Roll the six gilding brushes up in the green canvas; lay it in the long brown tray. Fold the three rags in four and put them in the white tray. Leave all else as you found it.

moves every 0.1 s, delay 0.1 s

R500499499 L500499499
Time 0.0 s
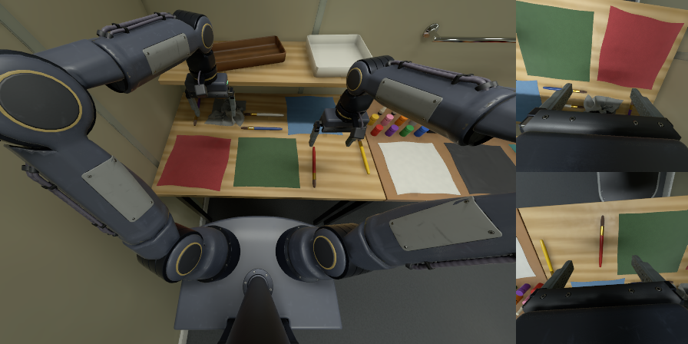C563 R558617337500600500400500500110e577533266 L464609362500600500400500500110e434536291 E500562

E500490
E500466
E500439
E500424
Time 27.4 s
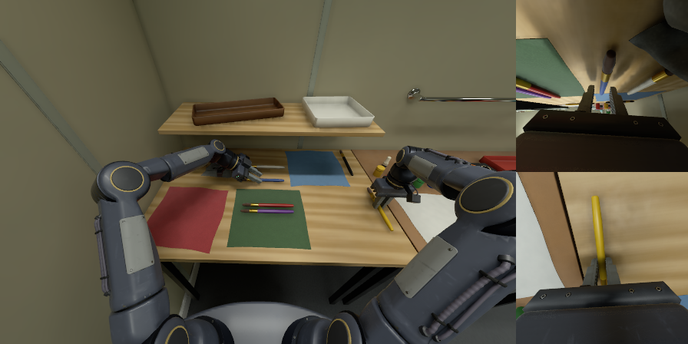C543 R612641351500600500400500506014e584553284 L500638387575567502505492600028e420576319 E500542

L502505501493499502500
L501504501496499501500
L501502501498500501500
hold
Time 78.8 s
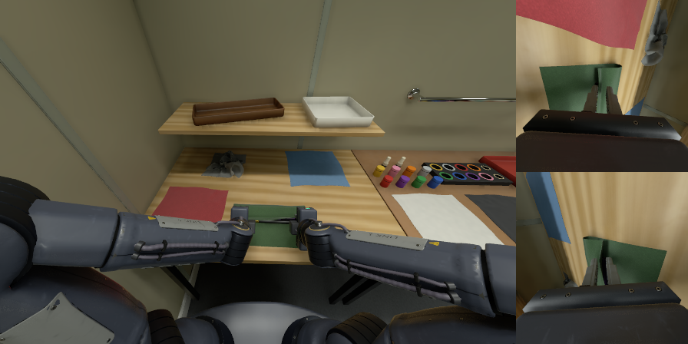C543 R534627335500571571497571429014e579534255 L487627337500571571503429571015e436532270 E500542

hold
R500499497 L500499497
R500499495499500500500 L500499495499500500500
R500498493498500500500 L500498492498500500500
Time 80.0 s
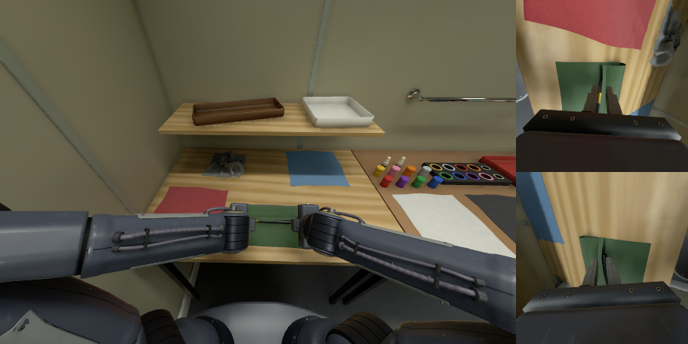C543 R534622330500582557497557418014e582535248 L487622332499582557503443582015e430532265 E500542

R500493499493500500500 L500493499493500500500
R500495499495500500500 L500495499495500500500
R500497499497500500500 L500496500
L500498500499500500500
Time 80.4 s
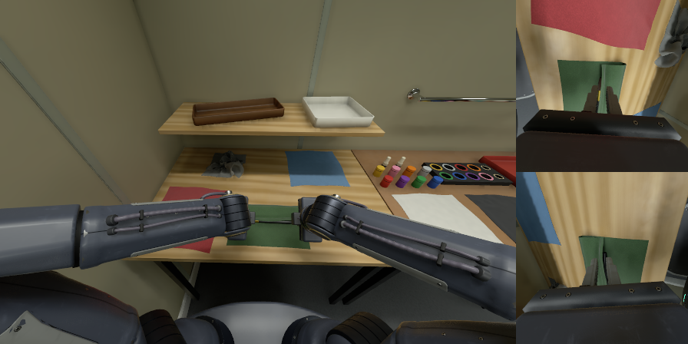C543 R534620330500586550498550414014e581535248 L487620332500586551503450586015e429533264 E500542

L500499499
hold
hold
R496499503497500500540 L502500502497500500540
R492499507494500500540 L506500506494500500540
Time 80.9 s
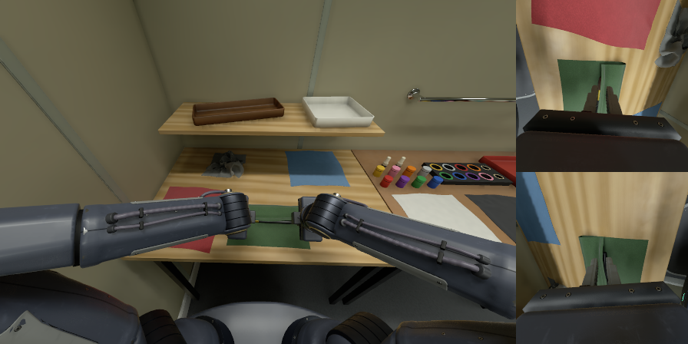C543 R534620330500587550497550413014e581535250 L487620331499587550503450587015e430533265 E500542

R488500511490500500540 L509500511490500499540
R486501513487500500540 L511500513487500499540
R485501515484500500540 L511501514484500500540
R487502514483500500540 L510502513483500500540
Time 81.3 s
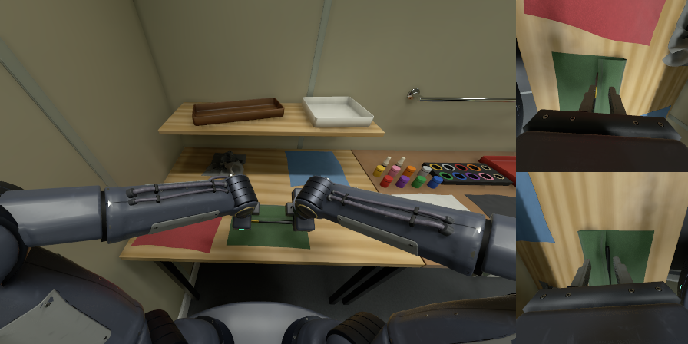C543 R529620335500594535497535406055e576534264 L491620336500594535502465594038e435533275 E500542

R491503511484500500535 L507503511484500500540
R495504509485500500500 L504504509485500500536e513507525
R498507508487500500500 L501507508487500500500
R500511507488500500500 L500511507489500500500
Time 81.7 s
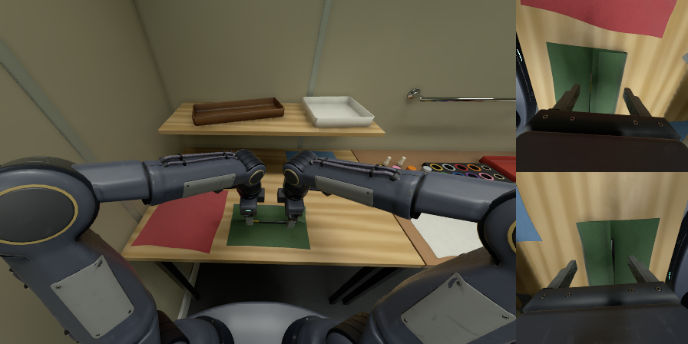C543 R526622340500599512498511401096e571536278 L494622341500599511502489599095e440537286 E500542

R500512504492500500500 L500512504492500500500
R500512501495500500500 L500512501495500500500
R500511499 L500511499498500500500
R500511499 L500511499
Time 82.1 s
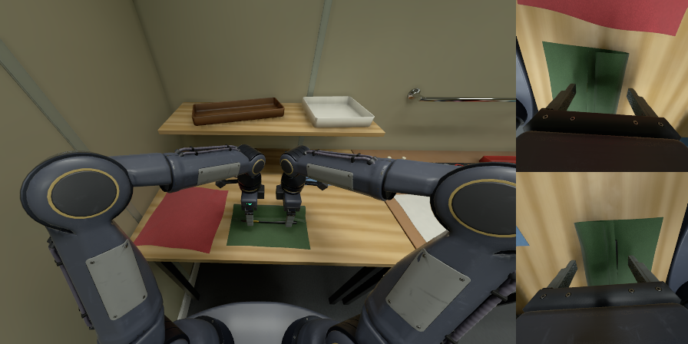C543 R525627342500600500498500400096e569538285 L494627343500600500503500600096e442539292 E500542

R500510499 L499510499
R500509499 L499509499
R500506500 L500507500
R500505500 L500505500
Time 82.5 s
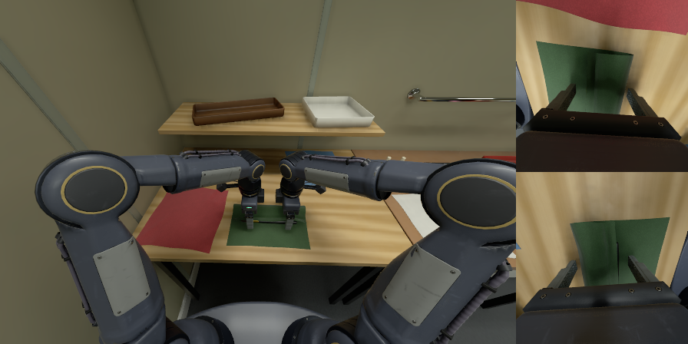C543 R526632342500600500498500400096e569538286 L494632343500600500502500600096e443540293 E500542

R500503499 L499503499
R500502499 L499502499
hold
hold
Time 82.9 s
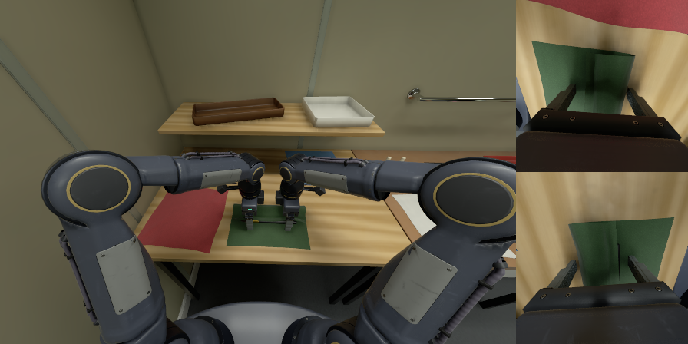C543 R526633342500600500498500400096e568538287 L494633343500600500502500600096e443540294 E500542

hold
R500499499500500500497 L500499499500500500497
hold
L500499500
R500499499500500500497
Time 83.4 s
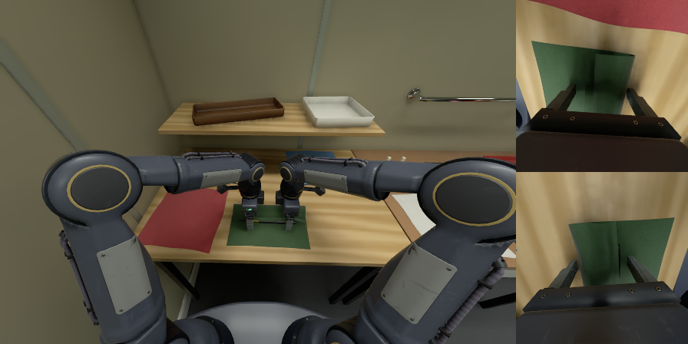C543 R526633342500600500498500400093e568538287 L494633343500600500502500600094e443540294 E500542

L500500499500500500497
R499500500500500500497
L500499499500500500497
R500499499500500500497
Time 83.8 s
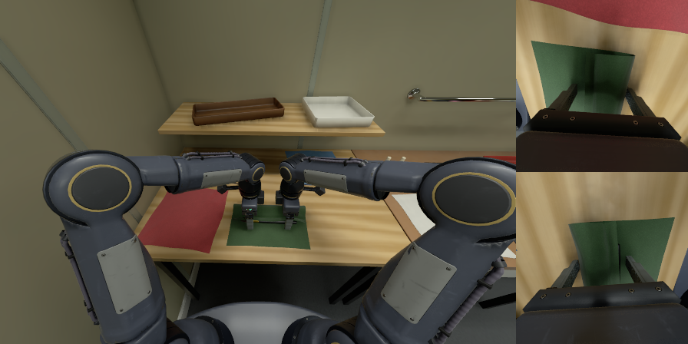C543 R526633342500600500498500400087e568538287 L494633343500600500502500600088e443540294 E500542

L500499500500500500497
R500499499500500500497
L500500499500500500497
R500500499500500500497
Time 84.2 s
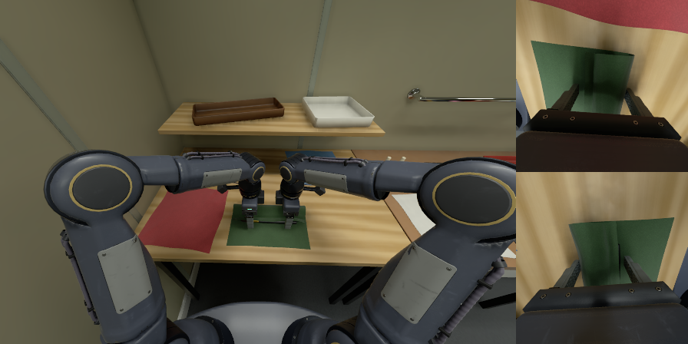C543 R526633342500600500498500400081e568538287 L494633343500600500502500600082e443540294 E500542

L500499499500500500497
R500499499500500500497
L500499499500500500497
R499499499500500500497
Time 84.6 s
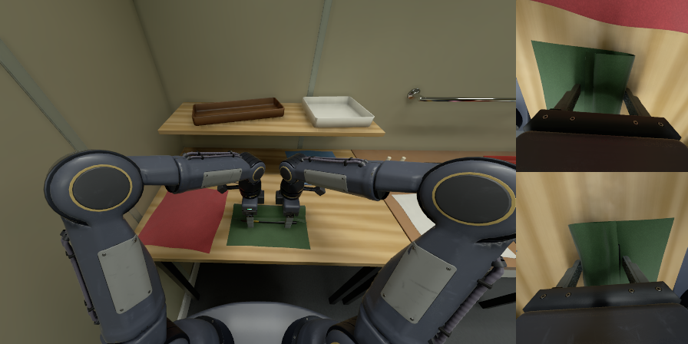C543 R526633342500600500498500400075e568538287 L494633343500600500502500600076e443540294 E500542

L500500499500500500497
R500500500500500500497
L499499499500500500497
R500499499501500500497
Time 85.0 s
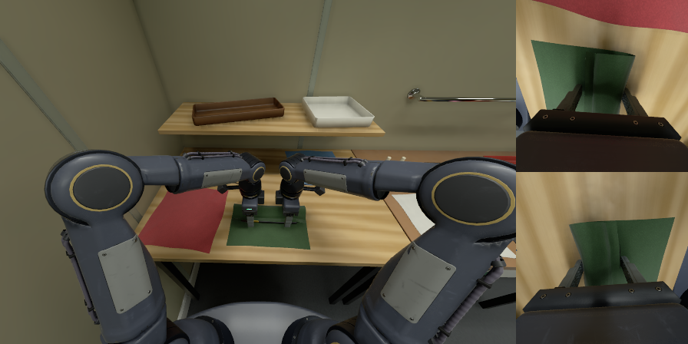C543 R526633342500600500498500400069e568538287 L494633343500600500502500600070e443540294 E500542

L500499499500500500497
R500499499500500500497
L500500500501500500497
R500500499500500500497
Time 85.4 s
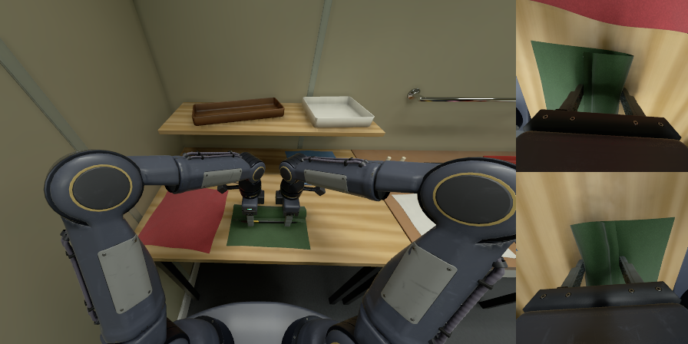C543 R526633342500600500498500400063e568538287 L494633343500600500502500600065e443540294 E500542

L500499499500500500497
R500499499500500500497 L500499499
L500500499500500500497
R500499499500500500497
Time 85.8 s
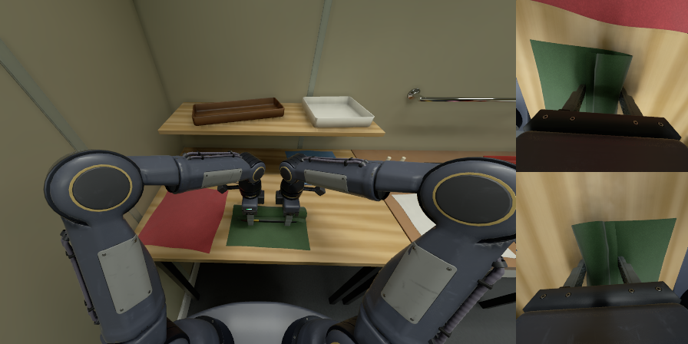C543 R526633342500600500498500400058e569538287 L494633343500600500502500600059e443540294 E500542

L499499499500500500497
hold
R499500499500500500497 L500500499500500500497
hold
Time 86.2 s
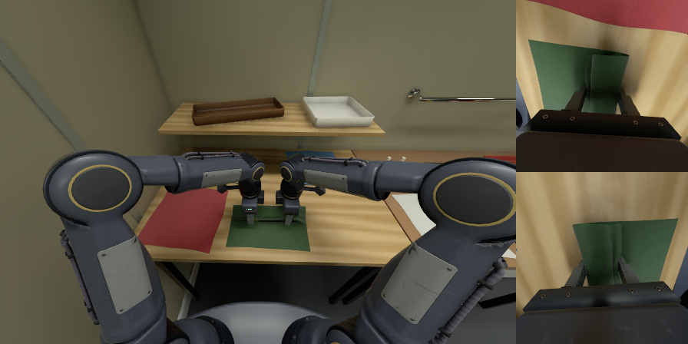C543 R526633342500600500498500400052e569538287 L494633343500600500502500600053e443540294 E500542

R500500500500500500497 L500499499500500500497
hold
R500499499500500500497 L500499500500500500497
hold
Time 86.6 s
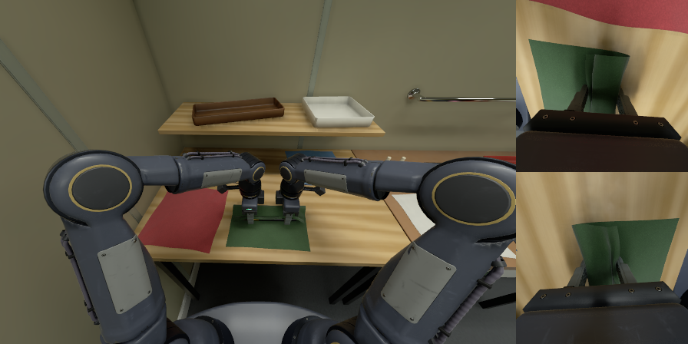C543 R526633342500600500498500400046e568538287 L494633343500600500502500600047e443540294 E500542

R500499499500500500497 L500500499500500500497
hold
R500500499500500500497 L500500499500500500497
hold
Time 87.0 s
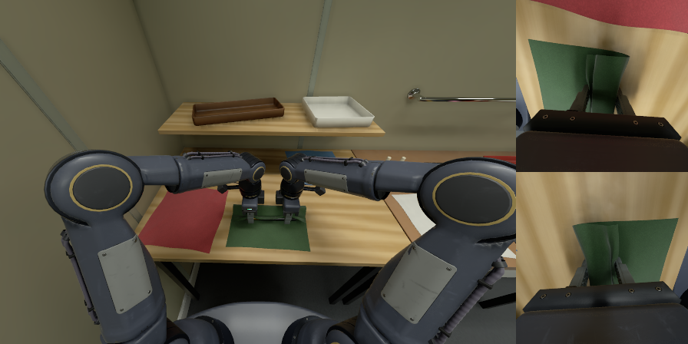C543 R526633342500600500498500400041e569538287 L494633343500600500502500600042e443540294 E500542

R499500499500500500497 L499499499500500500497
hold
R500499500500500500497 L500499500501499500497
hold
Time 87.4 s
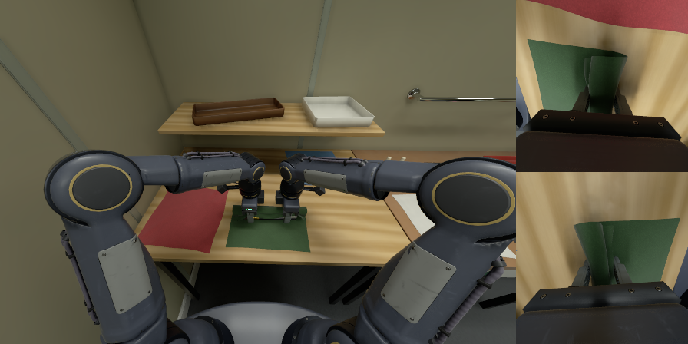C543 R526633342500600500498500400036e568538287 L494633343500600500502500600036e443540294 E500542

L500500499500500500500
hold
hold
hold
